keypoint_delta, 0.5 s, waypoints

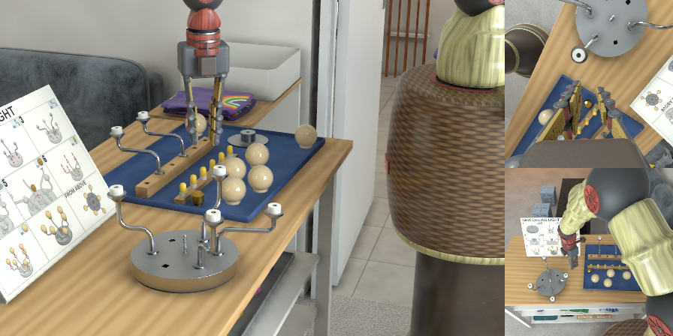R -92 532 1553, -1 100 1, -96 -1 -27, 26. Base. Camera 1602, 0 36 93, 100 0 0

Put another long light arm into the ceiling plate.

R469520629497500462515501546 B500500500
